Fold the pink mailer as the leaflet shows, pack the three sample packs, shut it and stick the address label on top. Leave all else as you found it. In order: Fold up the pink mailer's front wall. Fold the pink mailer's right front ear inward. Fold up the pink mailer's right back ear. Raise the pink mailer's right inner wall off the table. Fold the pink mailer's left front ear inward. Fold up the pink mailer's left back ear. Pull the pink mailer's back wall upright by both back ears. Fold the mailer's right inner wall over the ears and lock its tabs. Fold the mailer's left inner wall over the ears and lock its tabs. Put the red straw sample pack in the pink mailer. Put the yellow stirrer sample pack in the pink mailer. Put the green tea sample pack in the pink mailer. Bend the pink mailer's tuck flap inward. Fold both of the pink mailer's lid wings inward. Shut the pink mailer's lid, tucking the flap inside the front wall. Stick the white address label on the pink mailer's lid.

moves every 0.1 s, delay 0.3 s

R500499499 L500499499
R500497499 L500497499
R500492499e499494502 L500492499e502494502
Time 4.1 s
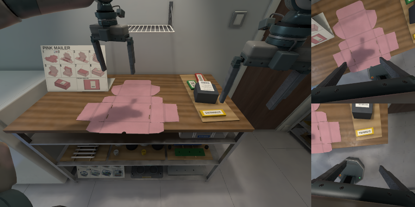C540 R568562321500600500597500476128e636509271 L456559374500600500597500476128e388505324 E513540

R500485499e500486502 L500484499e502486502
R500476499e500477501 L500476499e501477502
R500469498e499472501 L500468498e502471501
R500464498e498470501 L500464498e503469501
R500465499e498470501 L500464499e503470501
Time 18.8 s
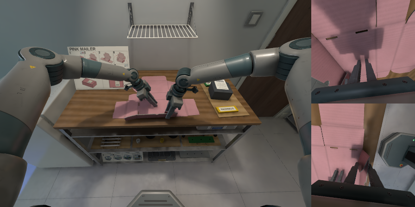C547 R515642357479598500499500400036e602542329 L499649383551586500501500600016e406551335 E500547

R520441522503479498500e509473491
R526459533504466497500e506489495
R532479543505456497500e501503500
R536494549506450496500
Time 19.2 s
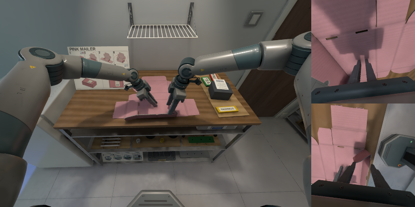C547 R517629360480598500504501400058e604536327 L499649383551586500501500600016e406551335 E500547

R538503552506448496500
R536508554507447496500
R533513555507446496500
R527519557508446496500
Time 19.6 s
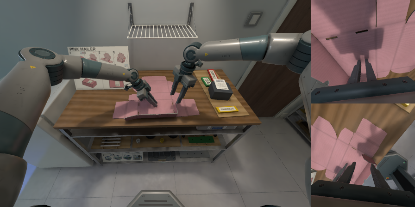C547 R527622373483599497547506412058e606534326 L499649383551586500501500600016e406551335 E500547

R523524557508446496500
R518530555508447496500
R514537551508450495500
R504551538506463496500e460537513
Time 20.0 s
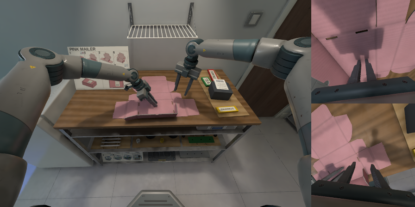C547 R537626390489599496587508452058e601541329 L499649383551586500501500600016e406551335 E500547

R495562524505478497500e463539511 Le505505502
R491557511
R492542504
R494524501
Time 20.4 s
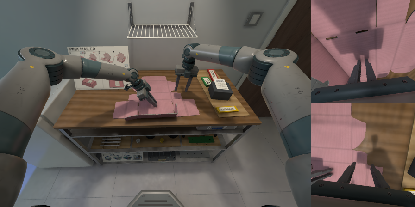C547 R541637405494600498600506500058e590550334 L499648383551586500501500600016e406550335 E500547

R494511500
R492503500
R490502500
R491501499
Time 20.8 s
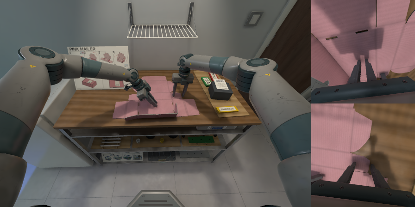C547 R538651406495600500600505505058e584559336 L499649383551586500501500600016e407550335 E500547

R493499499
R495495499
R495491499
R494486499
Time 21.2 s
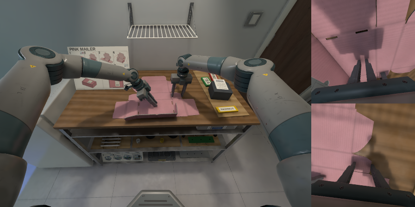C547 R537651407496600500600504505059e582560336 L498649383551586500501500600016e407550336 E500547

R492482499
R489479499
R487478498
R483477498
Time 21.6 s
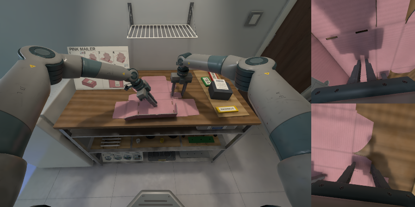C547 R537648407496600500600504505059e582558336 L498649383551586500501500600016e407550335 E500547

R480478498500500502500
R477478498499500506500
R474480498499500510500
R471485498499499514500
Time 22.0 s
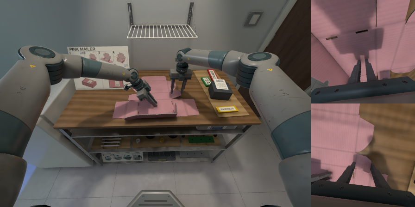C547 R534641407496600500600504505060e582555336 L498649383551586500500500600016e407550335 E500547

R468491497499500518487
R466500497499500519500
R465510497499500519483
R468519498499500514500
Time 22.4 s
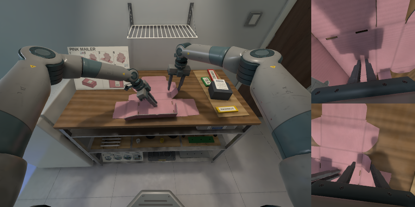C547 R528634407488599499599512505060e581552337 L498649384551586500500500600016e407550336 E500547

R472516499500500509490
R474521497
R475525498
R480529498
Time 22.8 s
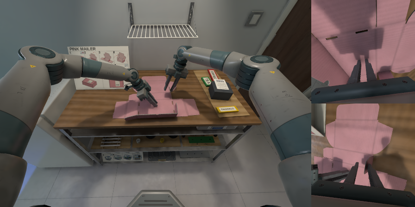C547 R518637406472596498596528504026e583557336 L499649383551586500501500600016e407550335 E500547

R486529499
R492522499
R498510499
R507482499500500498500
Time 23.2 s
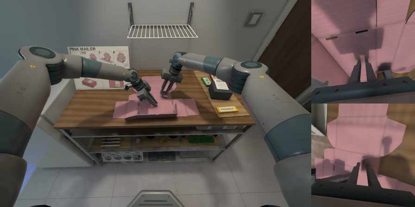C547 R512643405469595498595531505026e579563337 L499649383551586500501500600016e407550335 E500547

R516457498500500495532e509467501
R533438496500500493500
R550434492501500492500
R564452482500500492500
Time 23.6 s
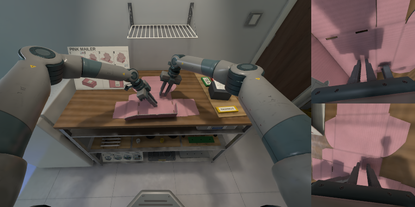C547 R511646405470595498595530505026e577565337 L499649383551586500500500600016e407550335 E500547

R573473472500500492500
R576496463500500492500
R576512456500500492500
R574523453499500492500
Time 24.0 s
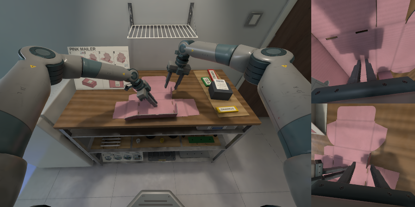C547 R525628402478598500597522505058e588551335 L499649383551586500500500600016e407550335 E500547

R570532453499500492500e555505469
R554547462499500492500e537514478
R537559472499500492500e517520490
R519551483
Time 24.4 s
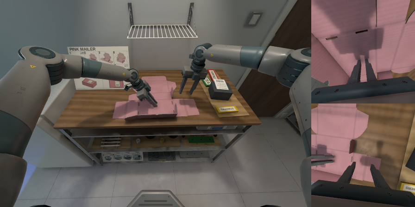C547 R548631390486599500599514505058e608547326 L499649383551586500501500600016e407550335 E500547

hold
hold
hold
hold
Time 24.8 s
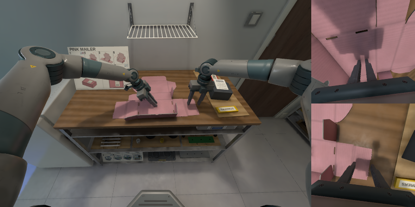C547 R560647381494600500600506505058e618551321 L498649383551586500501500600016e407550336 E500547

hold
R499506500
R499510500
R497511500
R495507500
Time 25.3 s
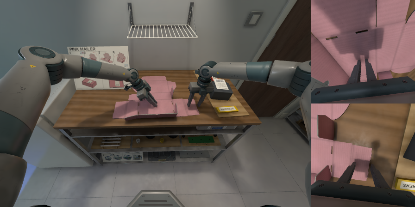C547 R560648381494600500600506505058e618553321 L498649383551586500500500600016e407550336 E500547

R493503499
R491502499
R490501499500499501500
R492499499
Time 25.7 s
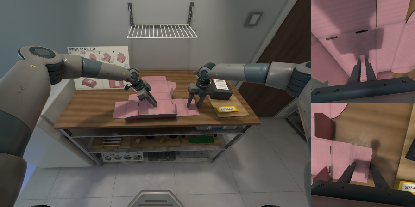C547 R560651381495600499600505504058e617554321 L498649383551586500500500600016e407550336 E500547

R494495499
R494491499
R493486499
R492482499
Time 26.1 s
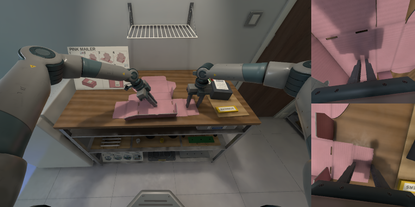C547 R559651381496600500600504505058e616554322 L498649384551586500500500600016e407550336 E500547

R489480499
R486478499
R483478499
R480478499
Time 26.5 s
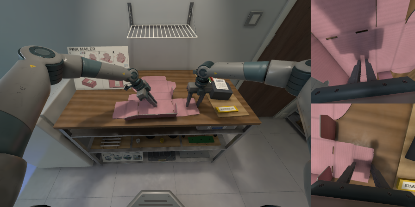C547 R558648381496600500600504505060e616552322 L498649383550586500500500600016e406550336 E500547

R477478498500500507500
R474479498500500512500
R470482498499500519500
R467486498499499523483
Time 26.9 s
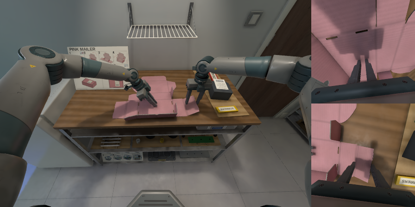C547 R556641381496600500600504505060e615549322 L498649384550586500500500600016e406550336 E500547

R463495497498499526500e514520491
R462505497499499524486
R477517498499500508500
R495525499500500490495
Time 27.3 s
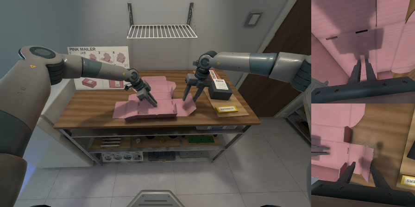C547 R549634381484599499599516504049e617549321 L498649384550586500500500600016e407550336 E500547

R516527500501500475500
R527522502502500469487
R523507502502500475500
R515501501502500484483
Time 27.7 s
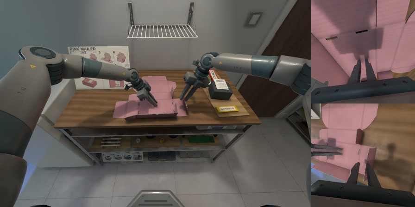C547 R541633380471596498595529505029e618551321 L499648384551586500501499600016e407550336 E500547

R507500500
hold
hold
hold
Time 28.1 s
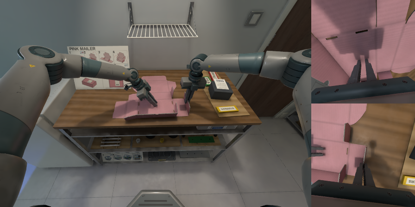C547 R549639380498600500600502505002e610547325 L499648383551586500500500600016e407549336 E500547

hold
R496490500
R492479499
R484467499
R475462498
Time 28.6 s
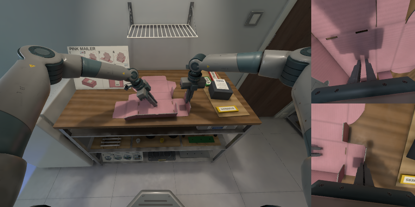C547 R548639380500600500600500505002e609546326 L499648383551586500501500600016e407549335 E500547

R465463498
R456468497e476484510
R449477497e471488512
R447486497
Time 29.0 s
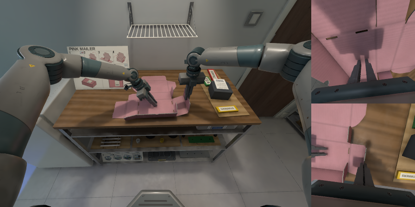C547 R545630380503600500600497505002e607542327 L498648383550586500500500600016e406549335 E500547

R458495497
R473502498500500504518
hold
hold
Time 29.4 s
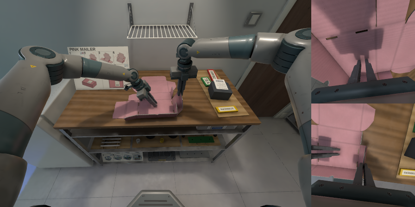C547 R532621380503600500600497505006e598536330 L498649384550586500500499600016e407550336 E500547

hold
R501495499
R507477500
R510463502499500500512 L498505497
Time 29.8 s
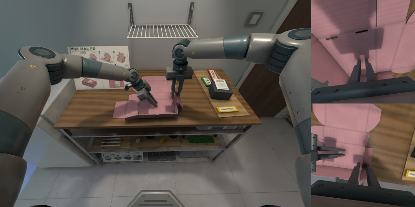C547 R528623379501600500600499505024e595537331 L499649383551586500501500600016e407550335 E500547

R495478508494500500500 L489486496500500504500
R474509513489500500500 L478464494500499507500
R464545512484500499500 L468441493500499510500
R466566507483500499500 L462430490500498510500
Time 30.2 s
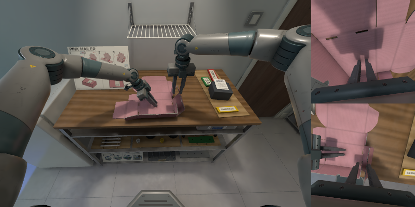C547 R529618379500600500600500505031e597534330 L499649383551586500501500600016e407550335 E500547

R478579500485500499500e446561516 L459440475499498511500
R488583496489500499500e457559510 L456456459499498511504e469452477
R496571496 L454474444499499511500e460469474
R499554497 L451486435499499511500e453486473
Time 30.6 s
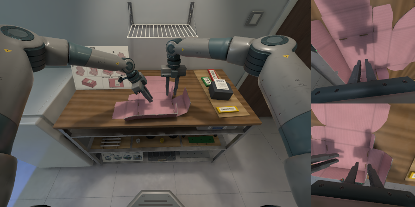C547 R521625382501599486600500505036e583542335 L491636381544590501499500600016e403536332 E500547

R500532498500500500500 L451494430499499511500e452493472
L452498429499498511500e452502472
L455508433499498510500e456509475
L460522442499499508500e460524480
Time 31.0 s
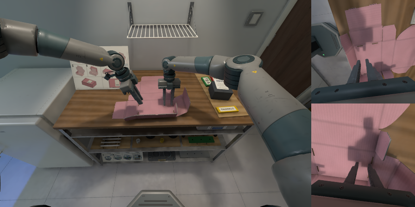C547 R518648382501597475600500505036e572558337 L477625367534594501497500600020e391522324 E500547

L472543460e476535493
L485557481499500503506e490544505
L493549512e506535513
L498531536500500501536e513525515
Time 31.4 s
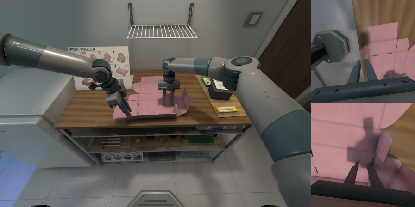C547 R518650383501597476600500505036e572559338 L462628346523597502495499600020e377524317 E500547

L505518542
L515505535500500500535
L527500522
L538498515
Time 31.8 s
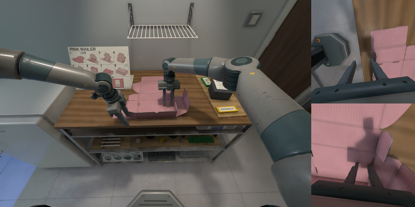C547 R518650383501597476600500505036e572560339 L459641347521598501495500600055e375534319 E500547

L544499509
L546499504500500500490e539499521
L543499498
L537499494500500500474
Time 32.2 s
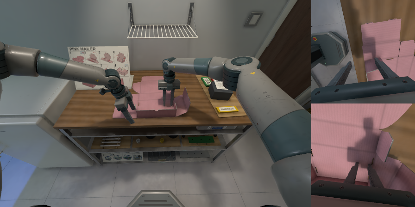C547 R518650383501597476600500505036e572559338 L467642356521598501495500600090e383537324 E500547

L526499499
L516499505501500500460
L507500507501500500460
L503500506500500500484
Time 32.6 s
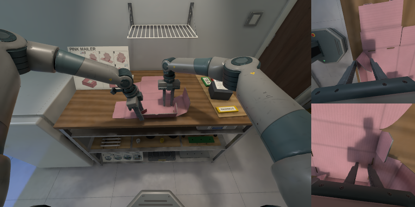C547 R518650383501597476600500505036e572559338 L479642356521598501495500600054e394536329 E500547

hold
hold
hold
L502500498500501499524
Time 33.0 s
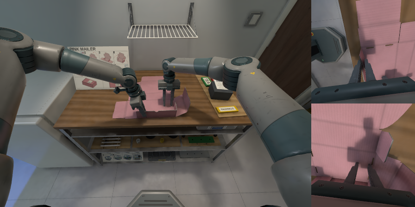C547 R518650383501597476600500505036e572559338 L482642358521598501495500600014e397536331 E500547

hold
hold
hold
hold
hold
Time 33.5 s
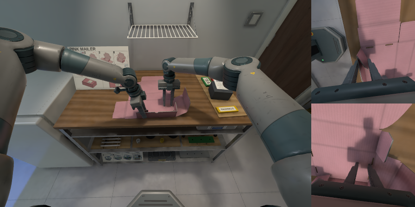C547 R518650383501597476600500505036e572559338 L482642358521598502495499600036e398536331 E500547

L498475500
L495452502500501501522
L489437508501509501500
L482440515502520502500
L472459527504533503500e488490492
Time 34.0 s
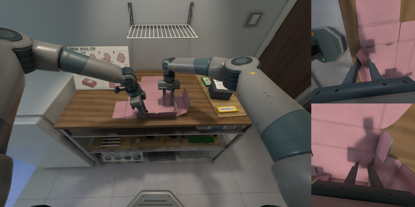C547 R518650383501597476600500505036e572559338 L482639358521598501495500600036e397536331 E500547

L464479537505542504500e490504496
L459495544506548504500e495514501
L458503547506551504500
L459508550507552505500
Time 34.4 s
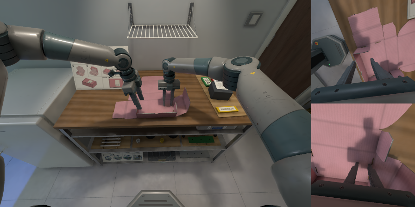C547 R518650383501597476600500505036e572559338 L476622363519598500517497598058e392528327 E500547

L462513552507552505500
L467519554507552505500
L472524554507552505500
L477530553508552505500
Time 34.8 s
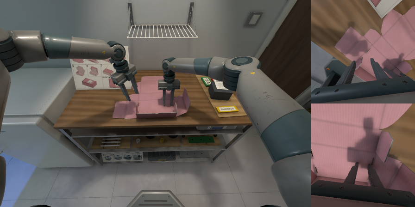C547 R518650383501597476600500505036e572559338 L465622376515599497560493580058e390533327 E500547

L483538549508549505500
L494551537506536504500e533538515
L504561523e533539513
L508555511
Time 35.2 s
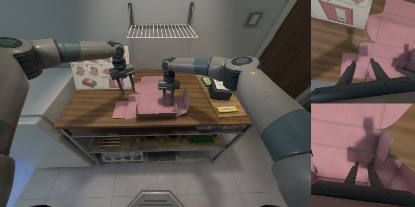C547 R518650383501597476600500505036e572559338 L454630394509600498595492529058e396542331 E500547

L507541505
L506523502
L507511501
L509504501
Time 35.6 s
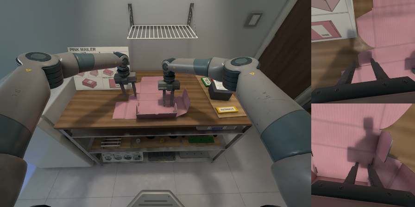C547 R518651383501597476600500505036e572560338 L454648402506600499600494505058e404554335 E500547

L510502500
L509500500
L507498500
L504495500
